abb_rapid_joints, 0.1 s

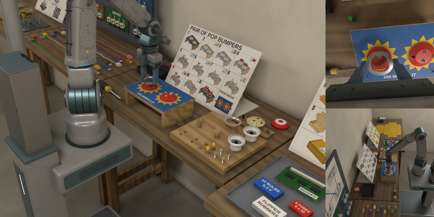R joints -56 10 -49 128 11 46 1, 412 70 99, 0 0 -100, -1 -100 0, 64. Torso joints 511. Base. Camera -474 -1010 821, 56 63 -53, 75 -66 1
MoveAbsJ [-56.3,10.4,-48.7,128.0,10.6,45.6,1.4], vmax, fine, tool0;
g_MoveTo 64.1;
Set_torso [510.7];
Set_base [0.0,0.0,0.0];

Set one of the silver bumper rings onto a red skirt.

g_MoveTo 76.1;
